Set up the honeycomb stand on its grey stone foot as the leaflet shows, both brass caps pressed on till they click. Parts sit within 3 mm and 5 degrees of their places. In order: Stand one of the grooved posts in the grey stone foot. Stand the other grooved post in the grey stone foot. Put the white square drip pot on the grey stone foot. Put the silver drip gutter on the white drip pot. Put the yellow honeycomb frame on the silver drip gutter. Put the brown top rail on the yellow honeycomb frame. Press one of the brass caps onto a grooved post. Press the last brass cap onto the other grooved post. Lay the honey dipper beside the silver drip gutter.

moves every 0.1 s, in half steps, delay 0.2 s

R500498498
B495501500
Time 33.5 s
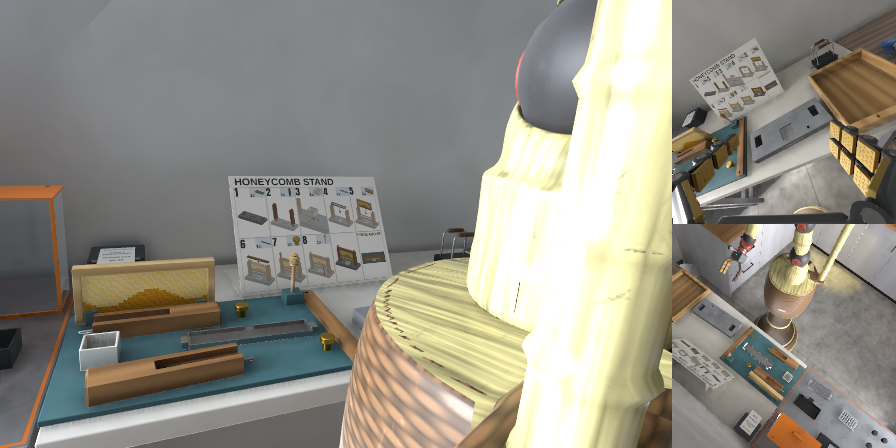C514 R593537439463559572591537518132e595396370

B482503500
B466506500
B456508500
B456508500
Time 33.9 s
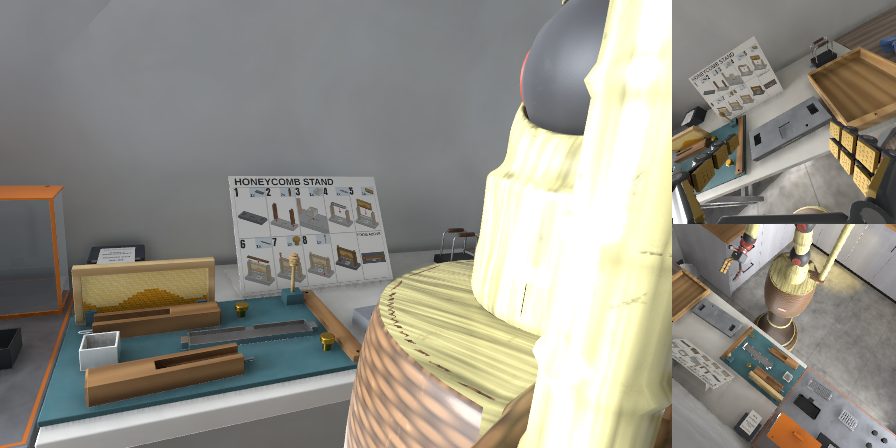C514 R595537437463559572591536518132e596396368

B465507500
R490500508 B480504500
hold
hold
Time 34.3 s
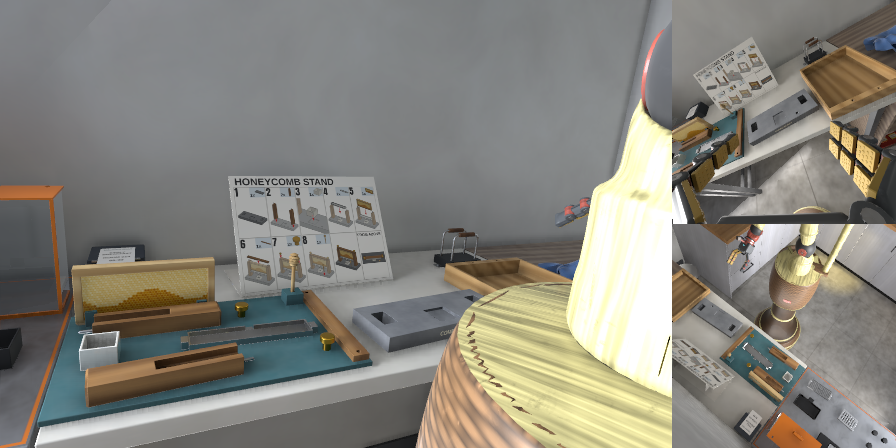C514 R607536419462558572591537518132e606396353

hold
hold
hold
hold
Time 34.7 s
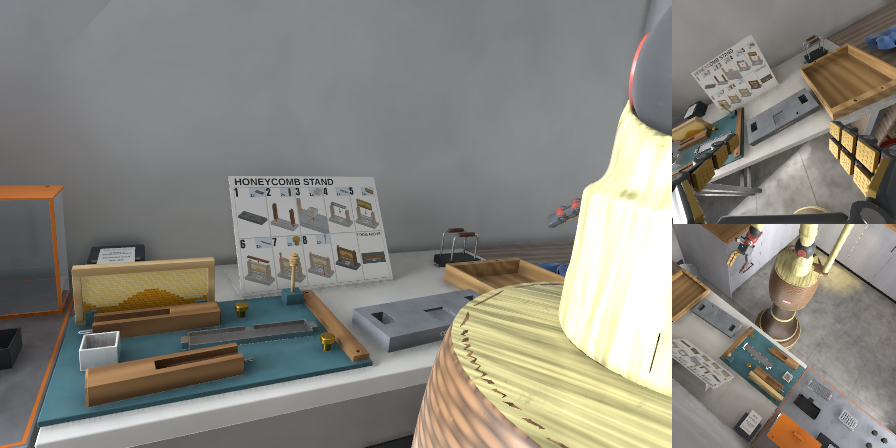C514 R605537422463559572591537518132e607396353

hold
hold
R492476502500500500460
R484454502500498500460
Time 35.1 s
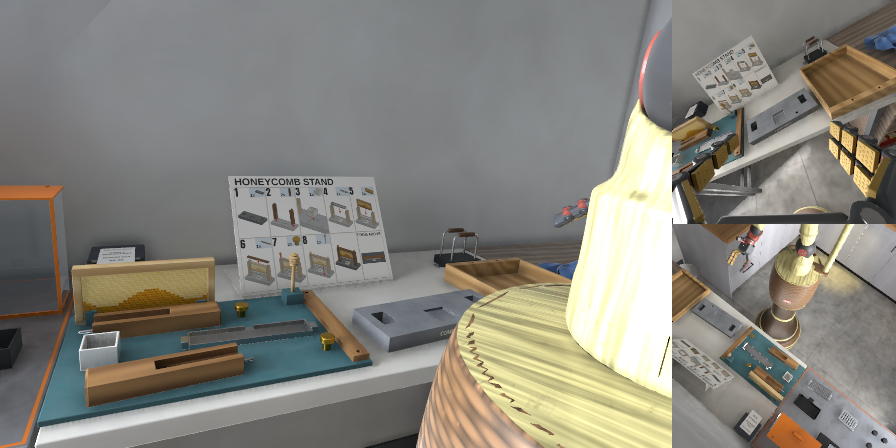C514 R606537421463558572591537518132e607396352

R458444506498494498460
R428448509494488496500
R406460515490480494500
R398474515488474492460
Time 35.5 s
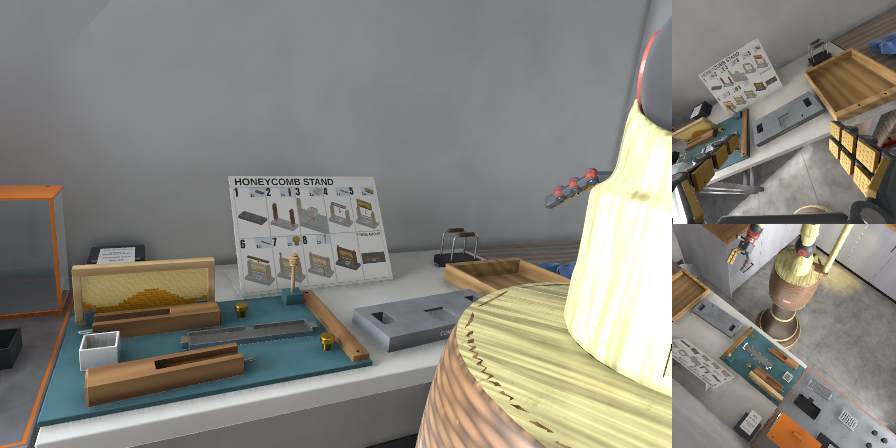C514 R600528422461560570591536519132e600391349

R396488515488470490460
R398496511488468488460
R398500509488466488460
R398502507488466488460
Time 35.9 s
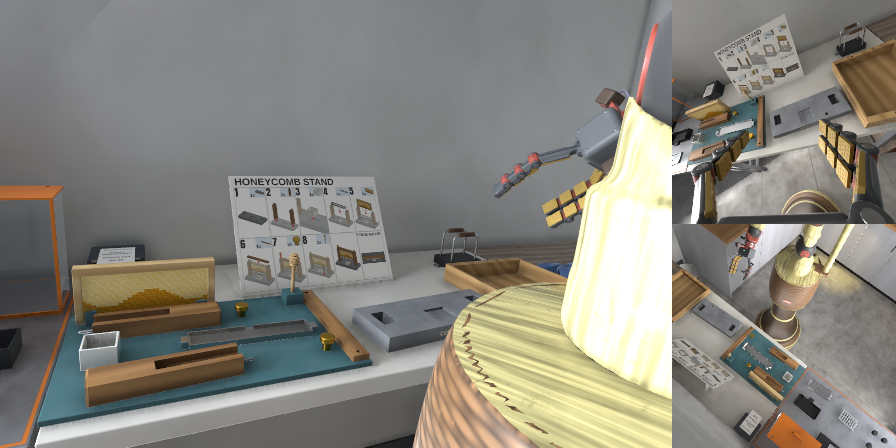C514 R578524426455569557589532533103e584384347

R398506505490466488460
R400508505490466486460
R400510505490468486460
R400512505492468486462
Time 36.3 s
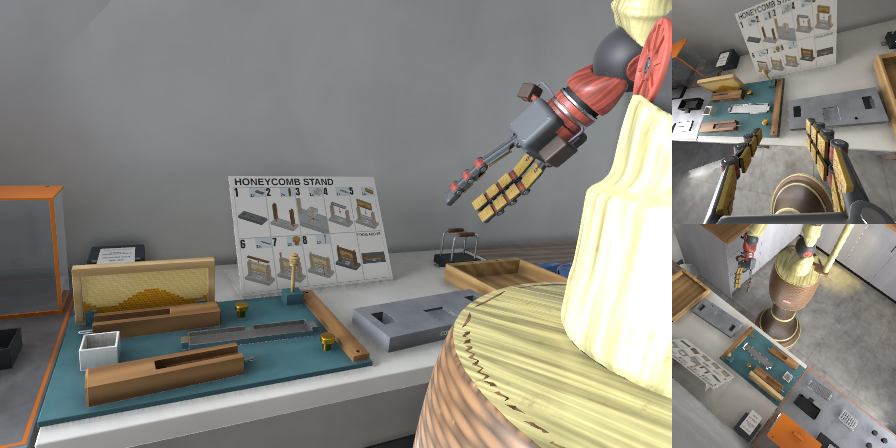C514 R557525428450578539582527551066e575382349

R402516503492468486500
R402516503492466484500
R402518503494466484500
R404518503496468484500
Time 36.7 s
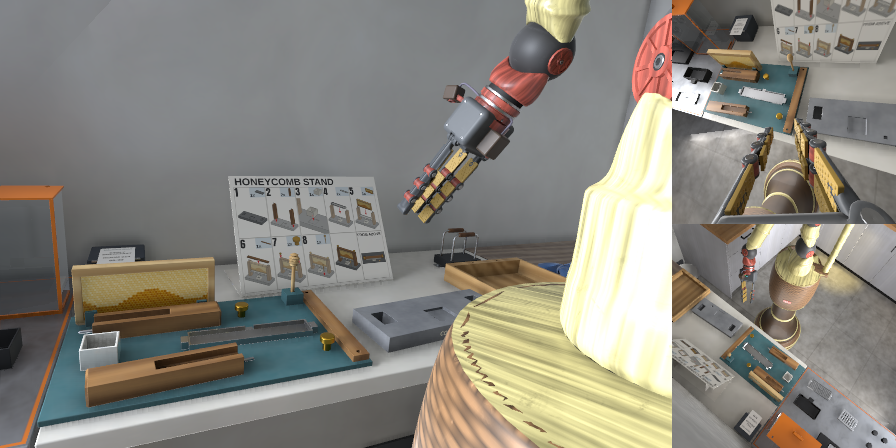C514 R536529430453586522571522567030e567382356

R404520501496468484500
R406520503496468484500
R406522503498468484500
R406524503498468484500
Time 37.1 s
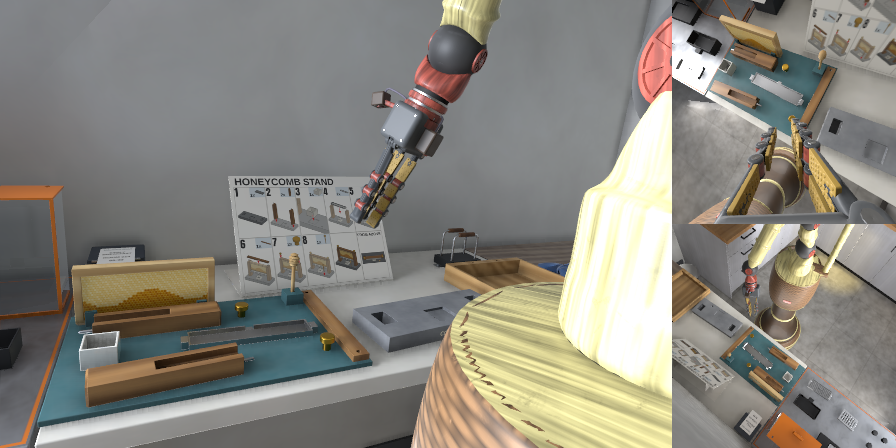C514 R515533431461592508555516582024e556384364

R408526503500468484500
R408526503500468484500
R410528501500468484500
R410528503502468482500
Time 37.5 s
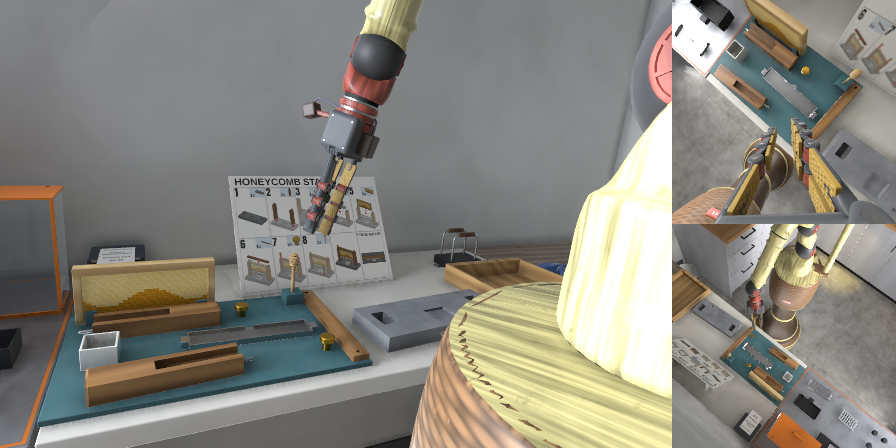C514 R495539433473596499537511592024e543390372

R412530503502468482500
R410530503504468484500
R412534503504468484500
R414534505504470484500
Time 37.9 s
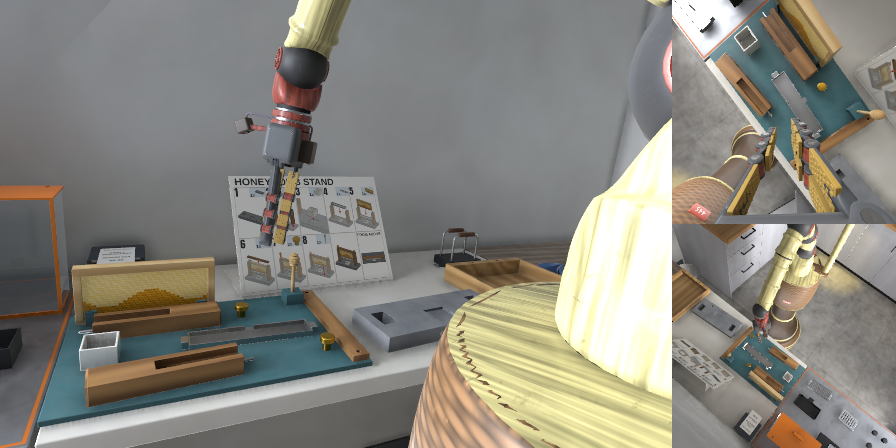C514 R475546434488599494515507599024e526398378

R416536505506470484500
R416538505508468484500
R416540505508468484500
R416542507508468486500
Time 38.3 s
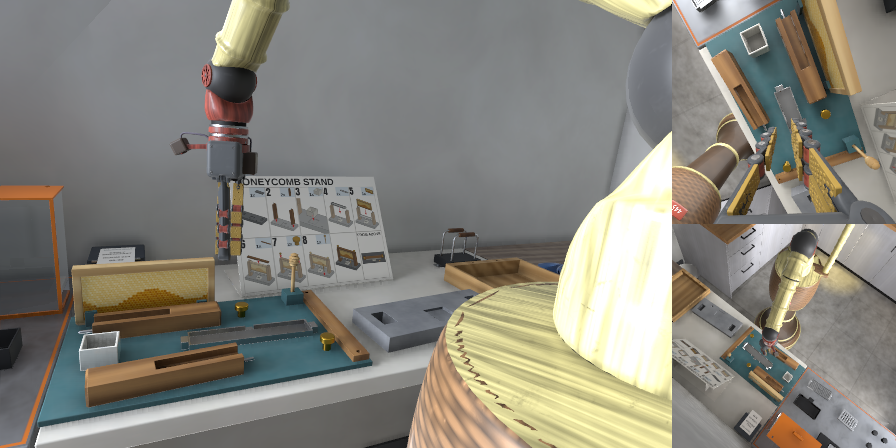C514 R456555435502600497493503600024e509410381

R418546507508468486500
R418548507508470486500
R420552509508476490500
R426554509506482494500
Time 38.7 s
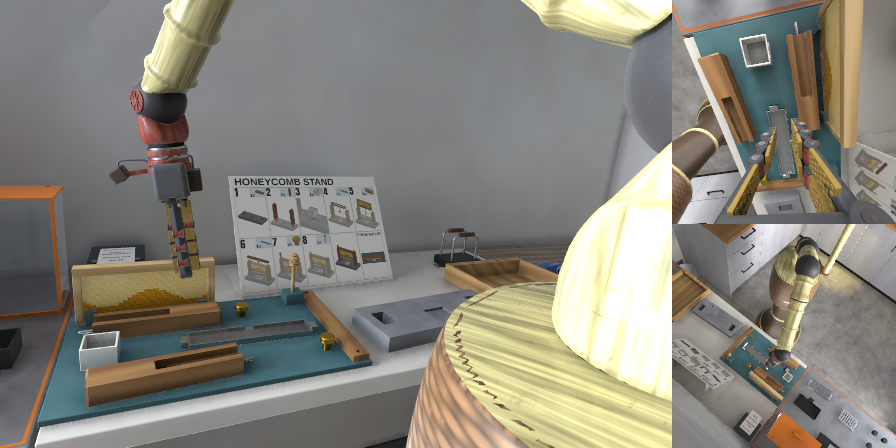C514 R438565437514599504470501595024e493426382

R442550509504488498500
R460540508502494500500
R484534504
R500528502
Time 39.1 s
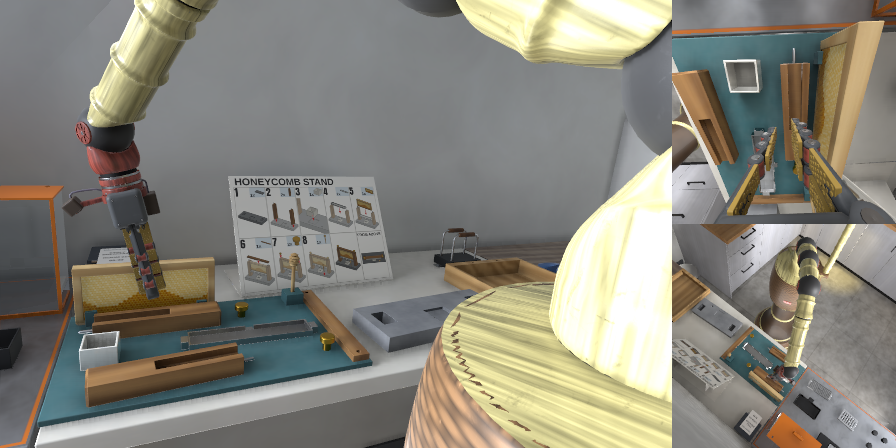C514 R423576439519598509459500591024e480444381

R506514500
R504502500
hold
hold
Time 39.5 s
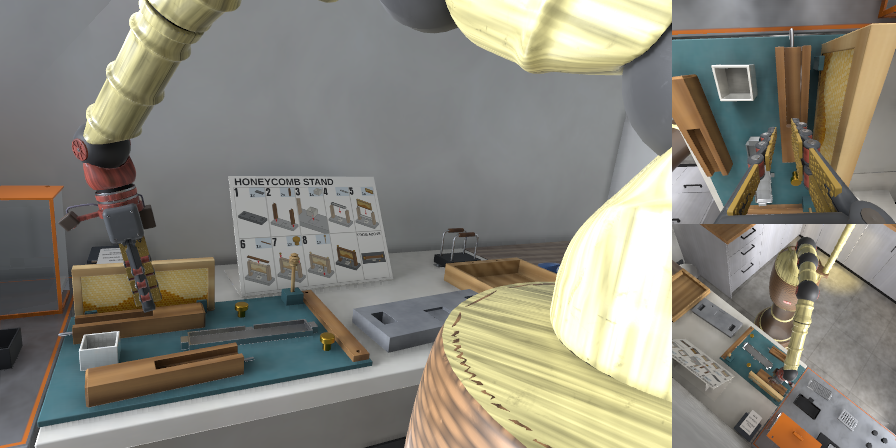C514 R421581439519598509459499591024e478451382

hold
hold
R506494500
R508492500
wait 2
